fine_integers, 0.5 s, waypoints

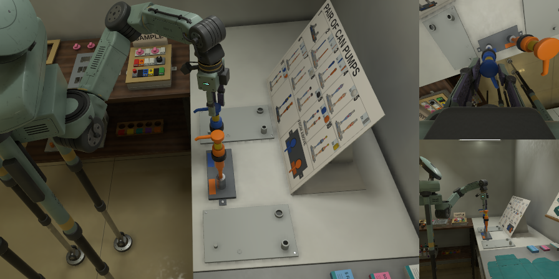R 626 -22 277, 1 -1 -100, -50 -87 0, 36. Base. Camera 505 -793 1053, 8 64 -77, 98 -20 -7
62647,-2205,27746,30343,-8044,181,3556,0,0,0

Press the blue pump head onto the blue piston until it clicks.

62781,-2155,27751,30349,-8041,-13,1986,1,-1,0
